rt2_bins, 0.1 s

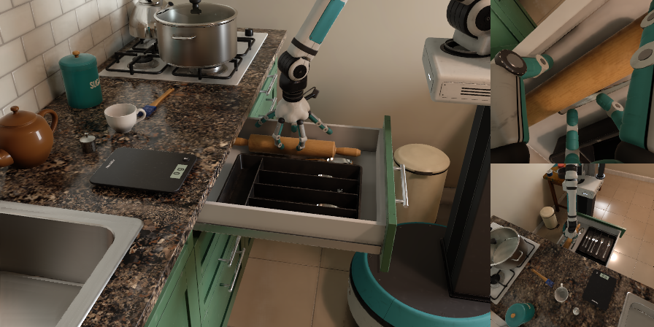R 537 159 58, 1 -16 -99, 0 99 -16, 77, tips 0 -51 147, 111 -36 131, 26 36 147, -26 36 147, -112 -36 129. Camera 375 1493 788, 19 -83 -52, -98 -22 -1

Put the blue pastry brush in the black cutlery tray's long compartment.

0 128 131 143 128 128 128 137 128 130 127 128 128 128 128 128 128 128 128 128 128 128 128
